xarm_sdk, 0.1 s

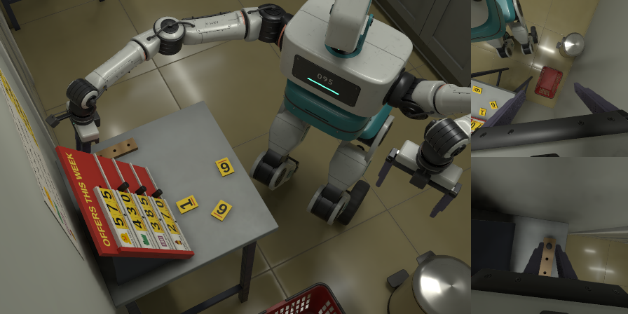R 640 -496 72, 19 -10 -98, -48 -88 0, 30. L 376 339 311, 0 0 -100, 0 100 0, 128. Camera 1073 293 1464, -42 -26 -87, -56 83 2
right.set_servo_cartesian([640.5, -495.7, 72.3, -179.9, -12.6, -28.4])
right.set_gripper_position(201)
left.set_servo_cartesian([376.0, 338.6, 311.2, -180.0, 0.0, 180.0])
left.set_gripper_position(850)

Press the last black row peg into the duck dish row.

right.set_servo_cartesian([641.2, -496.4, 64.3, -179.9, -12.6, -28.4])
